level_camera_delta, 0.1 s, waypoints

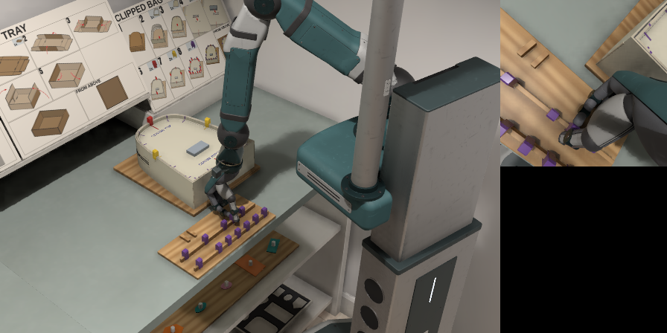R -44 1160 1322, 36 85 -38, -67 52 53, 8, tips 22 17 125, 20 39 113, 6 40 64. Base. Camera 1979, 0 60 80, 100 -1 0

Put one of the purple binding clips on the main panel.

R500476504500499500492t499504500i500497498m499500501 B499500500
